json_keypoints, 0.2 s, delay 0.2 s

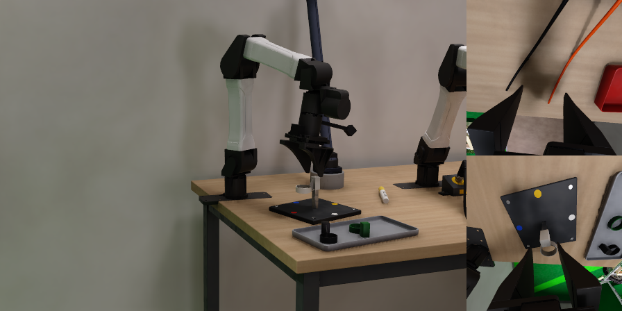R 272 -149 111, 4 -17 -98, 93 36 -3, 46. L 397 294 115, -4 -1 -100, 4 100 -2, 75. Camera 2024 -848 509, -95 26 -19, 26 96 0
{"right": {"points": [267.0, -128.3, 229.5, 240.8, -160.4, 112.1, 302.4, -136.6, 110.5]}, "left": {"points": [401.2, 295.4, 234.9, 398.7, 341.1, 114.2, 394.9, 246.1, 115.7]}}

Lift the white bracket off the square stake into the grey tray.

{"right": {"points": [265.9, -129.1, 205.5, 240.1, -161.2, 88.0, 301.9, -137.8, 86.6]}}
